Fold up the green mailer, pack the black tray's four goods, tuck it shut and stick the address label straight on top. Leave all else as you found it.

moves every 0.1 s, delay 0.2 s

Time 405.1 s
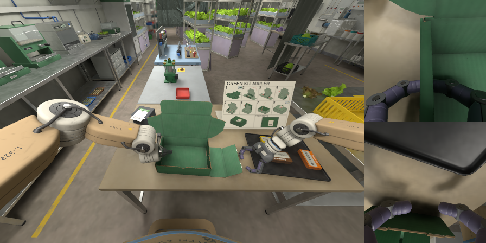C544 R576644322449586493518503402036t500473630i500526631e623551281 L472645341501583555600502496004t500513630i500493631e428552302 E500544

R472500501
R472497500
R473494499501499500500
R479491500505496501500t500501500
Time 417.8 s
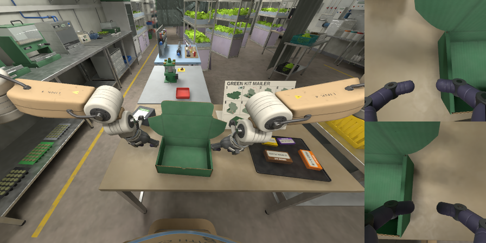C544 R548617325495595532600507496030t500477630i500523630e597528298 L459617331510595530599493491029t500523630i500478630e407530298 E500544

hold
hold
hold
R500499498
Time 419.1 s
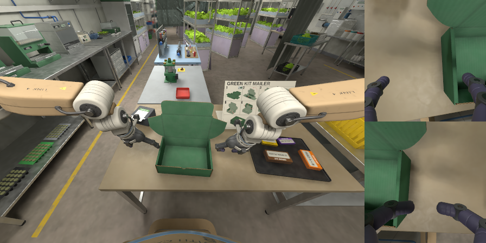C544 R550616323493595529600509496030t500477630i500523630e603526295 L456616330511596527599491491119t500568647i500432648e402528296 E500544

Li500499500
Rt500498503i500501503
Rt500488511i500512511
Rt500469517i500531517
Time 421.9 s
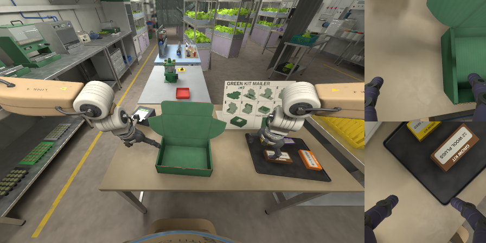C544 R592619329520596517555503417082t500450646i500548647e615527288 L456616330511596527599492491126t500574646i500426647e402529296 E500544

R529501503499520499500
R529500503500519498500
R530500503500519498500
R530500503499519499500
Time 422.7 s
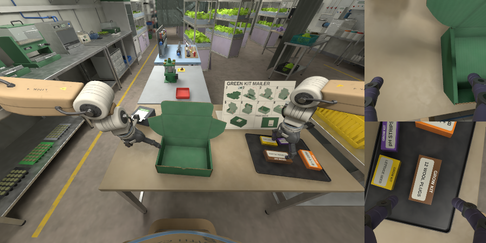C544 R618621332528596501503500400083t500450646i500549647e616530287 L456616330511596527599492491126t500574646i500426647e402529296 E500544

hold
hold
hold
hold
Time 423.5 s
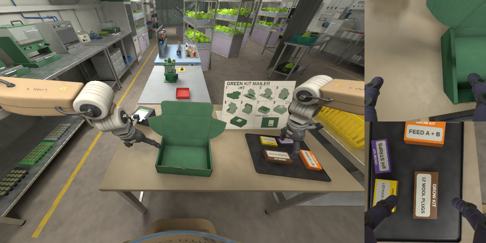C544 R625623333528596496486500401082t500451646i500549647e615533289 L456616330511596527599492491126t500574646i500426647e402529296 E500544

R499530498t500502500
R499523498i500495500
R499512499t500497500i500495500
Ri500495500
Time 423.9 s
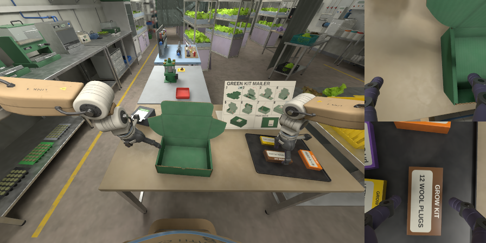C544 R625638332529596495486499401073t500454646i500544647e612542291 L456616330511596527599492491126t500574646i500426647e402528296 E500544

Ri500495500
Ri500495500
Ri500495500
Ri500495500
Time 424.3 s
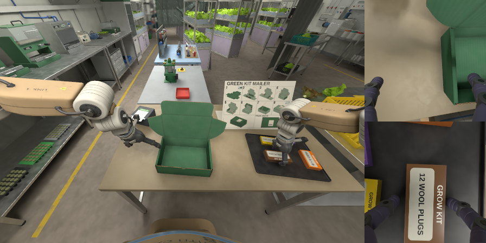C544 R625642332529596496486500401070t500452646i500538647e611545291 L456616330511596527599492491126t500574646i500426647e402528296 E500544

Ri500495500
Ri500495500
Ri500494500
Ri500494500
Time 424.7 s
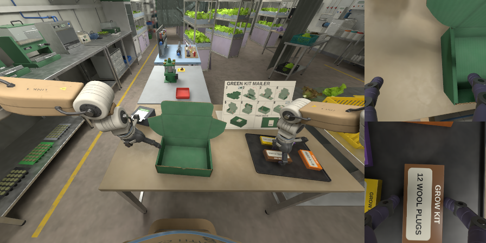C544 R625642333528596496486500401065t500452646i500533647e611545291 L456616330511596527599492491126t500574646i500426647e402528296 E500544

R499498498i500494500
Ri500494500e496498503
Ri500494500
Ri500494500
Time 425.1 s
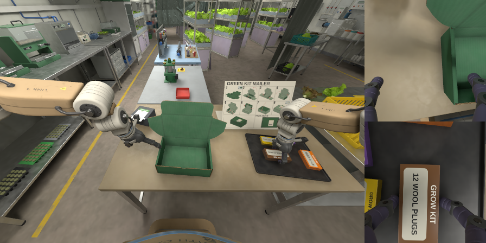C544 R625642332528596496486500401059t500452646i500527647e611545291 L456616330511596527599492491126t500574646i500426647e402528296 E500544

R499498498t500502500i500498499
Rt500507500i500494498
Rt500511499i500490496
Rt500512499i500487495
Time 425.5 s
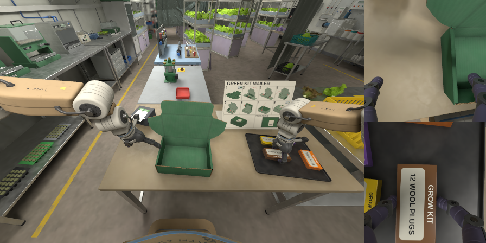C544 R625642332528596496486500401056t500451646i500523647e611544291 L456615330511596527599492491126t500574646i500426647e402528296 E500544

Rt500510500
Rt500510500i500485496
Ri500485496
hold
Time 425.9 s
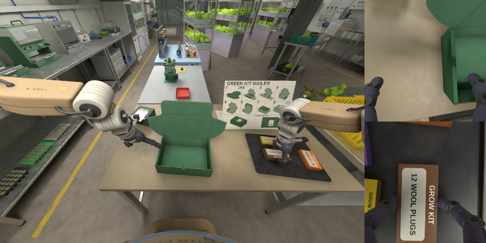C544 R625642332528596496486500401053t500454646i500523646e611543291 L456615330511596527599492491126t500574646i500426647e402528296 E500544

hold
R499486498
R499472498
R497457497500498500500
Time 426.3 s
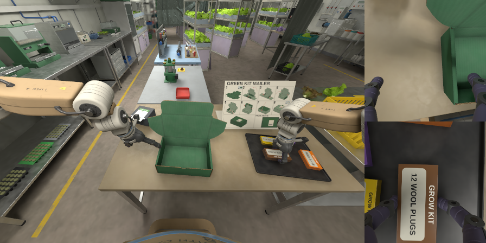C544 R625642332528596496486500401052t500454646i500523647e611544291 L456615330511596527599492491126t500574646i500426647e402528296 E500544

R493452495499495500500
R485458491498490501500
R477470487497485502500e503477495
R473481484496481502500e501480496
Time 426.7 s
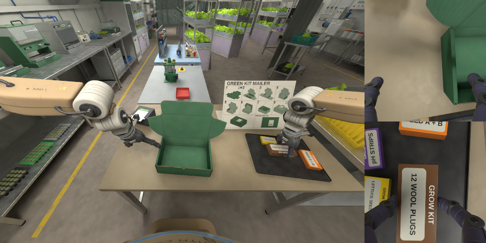C544 R624627332528596497489500401052t500454646i500523647e615534288 L456615330511596527599492491126t500574646i500426647e402528296 E500544

R472489483496481502500e499486498
R472494484496481503500
R473495484496481503500
R473495484496481503500
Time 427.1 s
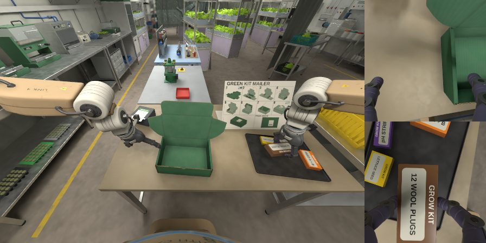C544 R614619326526596500514496401052t500454646i500523647e618526285 L456616330511596527599492491126t500574646i500426647e402528296 E500544

R473495484496482503500
R472495484496481503500
R472495484497481503500
R472495485497481503500
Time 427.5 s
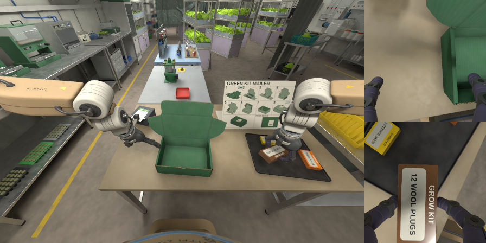C544 R603618320523597501540492409052t500454646i500523647e618524284 L456615330511596527599492491126t500574646i500426647e402528296 E500544

R472495485496481503500e491490505
R473495485496481503500e487486506
R473495484497481503500e489488505
R473495484497482503500
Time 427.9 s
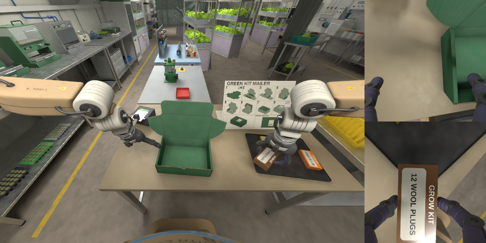C544 R592616314519598502563490423052t500454646i500523647e616522285 L456615330511596527599492491126t500574646i500426647e402528296 E500544

R473494484496482503500
R473495485496481503500
R472495485496480503500
R473495485497481503500
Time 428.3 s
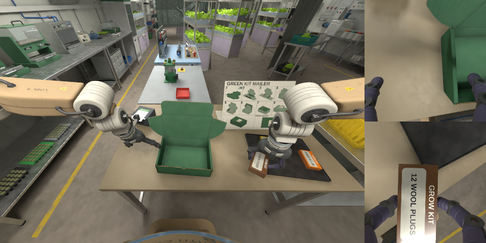C544 R581615308514599502581489443052t500454646i500523647e612518287 L456616330511596527599492491126t500574646i500426647e402529296 E500544

R475495485497483503500
R485497490498489502500
R494498495
hold
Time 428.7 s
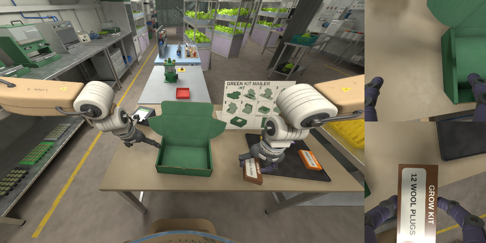C544 R571614303510599501594491467052t500454646i500523647e607517290 L456616330511596527599492491126t500574646i500426647e402529296 E500544

hold
hold
hold
R500499500
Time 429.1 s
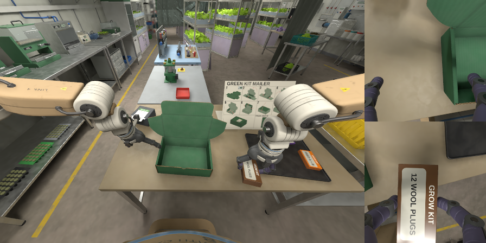C544 R569614302509600500595491471052t500454646i500523647e607517290 L456616330511596527599492491126t500574646i500426647e402529296 E500544

hold
hold
hold
B501499505
B503495519
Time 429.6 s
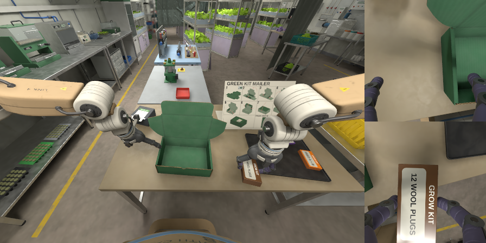C544 R569614302509600500595491471052t500454646i500523647e607517290 L456616330511596527599491491126t500574646i500426647e402529296 E500544

B506490537
B508486553
B509485560
B509485560
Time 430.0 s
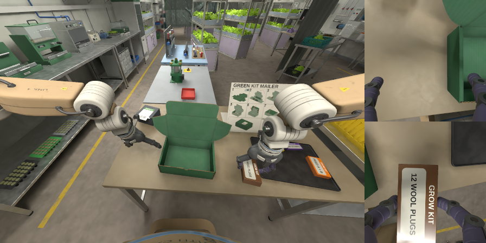C544 R569614302510600500595491471052t500454646i500523647e608517288 L456616330511596527599491491126t500574646i500426647e403529298 E500544

B508487550
B505492531
hold
hold
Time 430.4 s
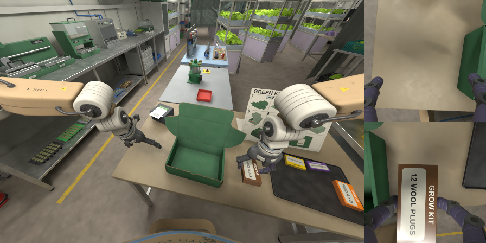C544 R569614302509600500595491471052t500454646i500523647e607517289 L456616330511596527599491491126t500574646i500426647e402529297 E500544

hold
hold
hold
R485499505502500500500
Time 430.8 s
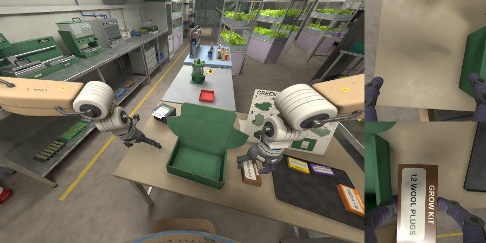C544 R569614302509600500595491471052t500454646i500523647e607517290 L456616330511596527599491491126t500574646i500426647e402529296 E500544

R469499512504500500500
R457499517506500500500
R452499519507500500500
R448499520508500501500
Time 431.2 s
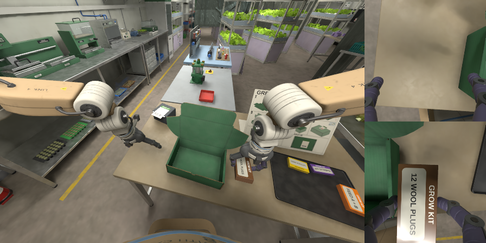C544 R561614305510599504595492471052t500454646i500523647e601517293 L456616330510596527599492491126t500574646i500426647e402529296 E500544

R448499520508500501500
R450499520508500501500
R450499520508500500500e450501504
R451500520508500500500
